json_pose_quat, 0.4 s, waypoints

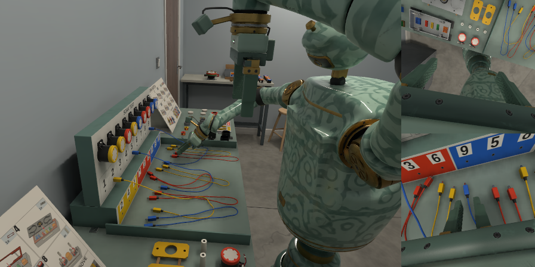R 509 -411 74, 71 -6 -71, -7 -100 1, 21. L 348 220 491, 0 0 -100, 0 -100 0, 110. Base. Camera 431 711 620, -1 -93 -38, -100 0 4
{"right": {"position": [0.509, -0.411, 0.074], "rotation": [0.017, 0.923, -0.032, 0.383], "gripper": 0.021}, "left": {"position": [0.348, 0.220, 0.491], "rotation": [0.001, 1.000, 0.002, 0.000], "gripper": 0.110}, "base": [0.000, 0.000, 0.000]}

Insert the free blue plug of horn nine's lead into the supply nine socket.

{"right": {"position": [0.567, -0.411, 0.018], "rotation": [0.020, 0.924, -0.042, 0.380]}}
